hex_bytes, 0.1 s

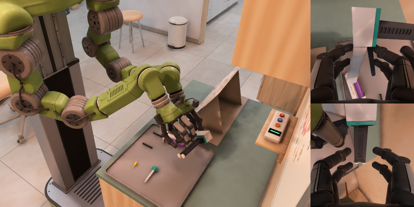R 100 657 630, 48 79 -37, 58 -61 -55, 44, tips 18 -30 147, 18 30 147, -18 30 146, -18 -30 146. L 144 714 713, 35 79 -50, -73 -10 -67, 34, tips 18 25 146, 18 -25 146, -18 -33 146, -18 33 146. Base. Camera 1597, 0 61 79, 100 0 0

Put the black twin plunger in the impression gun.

7D67FC8127FB862803AA38008138008007ED8008007EC802800814802800800800800800800D89800800800800800800800800800800800800800800800
